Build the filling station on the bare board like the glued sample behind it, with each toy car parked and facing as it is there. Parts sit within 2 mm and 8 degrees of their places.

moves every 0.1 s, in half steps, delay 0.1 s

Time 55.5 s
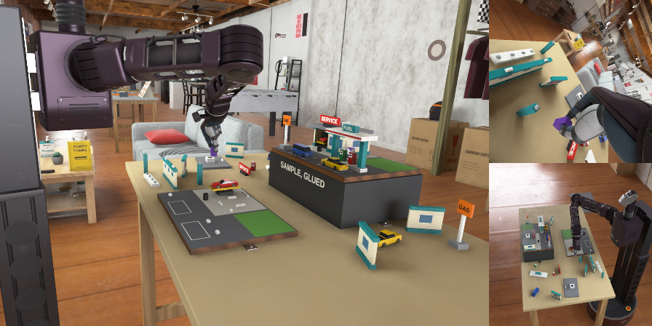C514 R479556515523597513449500586003t512526604i513547606m506537552r492536547l482535543e498490430

B501464502
B501458503
R497498499 B501452504
B501447504
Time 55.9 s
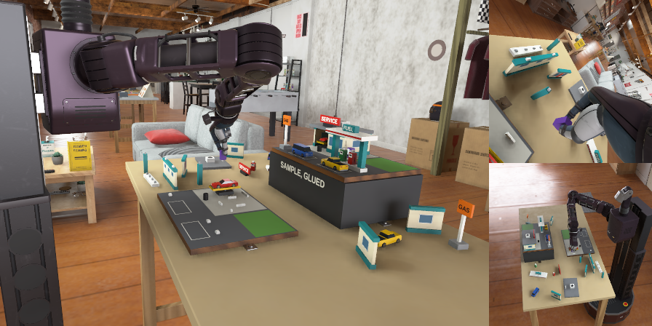C514 R487556505522597513448500586003t513526604i513547606m506537552r492536547l482535543e507490420

B501443504
B502440504
B502437504
B502436504
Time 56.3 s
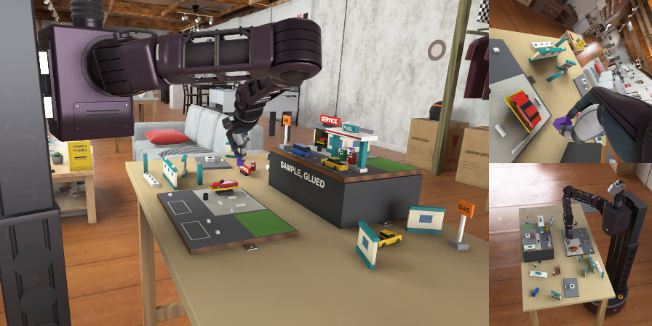C514 R501556487522597514447500585003t513526604i513547606m506537552r492536547l482535543e522490403

B501435504
B501435504
B501436504
B502438504
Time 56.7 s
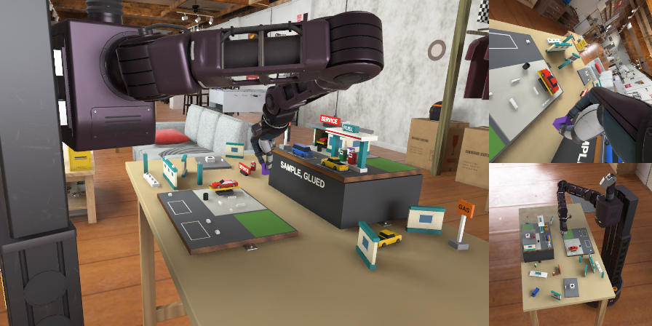C514 R517556467522597514446500584003t513526604i513547606m506537552r492536547l482535543e539490383

B502441504
B502445504
B501450504
B501455503
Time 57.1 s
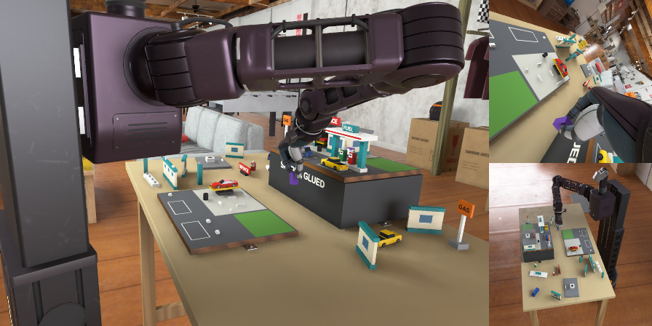C514 R533556449522597514445500584003t513526604i513547606m506537552r492536547l482535543e556490365

B501461503
B501468502
B500475502
B500482501
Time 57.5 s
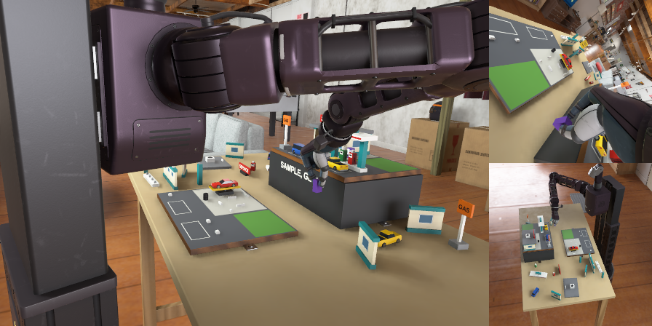C514 R543556436522597515444500583003t513526604i513547606m506537552r492536547l482535543e567490353

B500489501
hold
hold
hold
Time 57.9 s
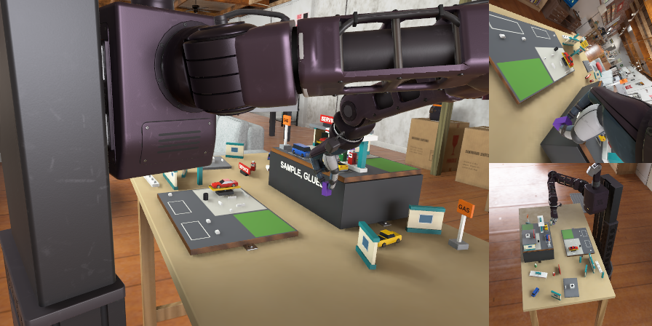C514 R546556432522597515444500583003t513526604i513547606m506537552r492536547l482535543e570490349

hold
hold
hold
hold
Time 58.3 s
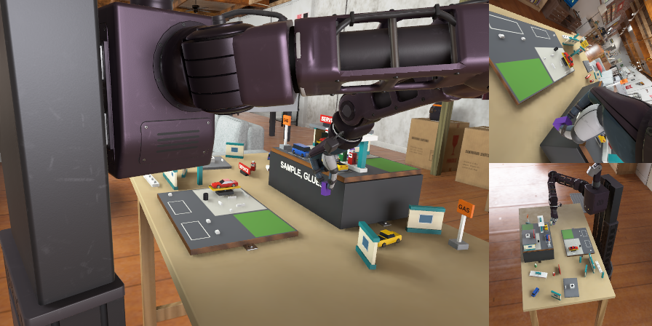C514 R546556433522597515444500583003t513526604i513547606m506537552r492536547l482535543e570490349

hold
R474500508500494500500
R452500516500488500500
R432500522500474500500
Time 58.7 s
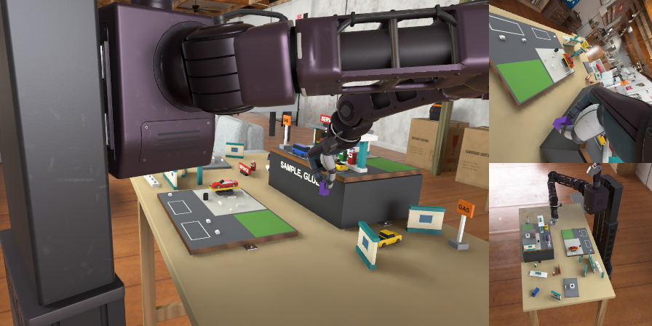C514 R544556433521597515443500582003t513526604i513547606m506537552r492536547l482535543e570490350

R427500525500460500500t501513496
R426498524500448500500
R429500524500444500500
R429500524500442500500
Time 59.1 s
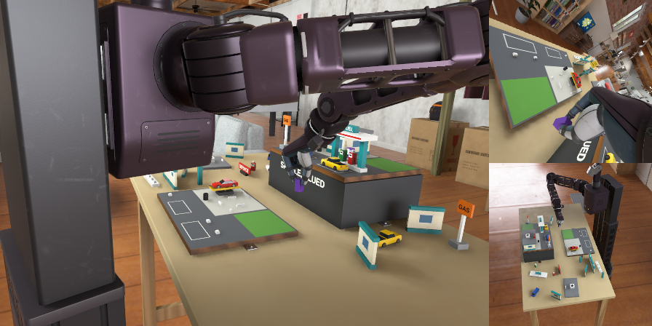C514 R530556438517597520423500563003t513526604i513547606m506537552r492536547l482535543e571489361

R427500525500442500500
R426500524500442500500
R428504523498440501500
R429508524498440501500e485532578
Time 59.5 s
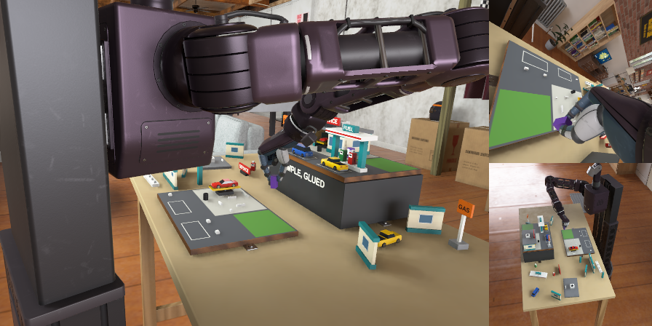C514 R516556443508597525404500530003t513526604i513547606m506537552r492536547l482535543e570490374

R429512524501442502500e478534582
R432518525501442502500e476540578
R437526522500442500500e470544577
R444538518500444500500e465550573
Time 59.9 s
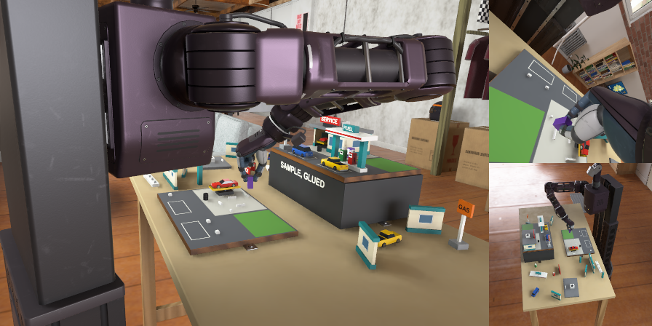C514 R503559448497597525400499491003t513526604i513547606m506537552r492536547l482535543e566496390

R453546515502450499500e463550565
R471544510502466499500e472540544
R487538505502482499500e483526523
R497526502500494500500e493514508
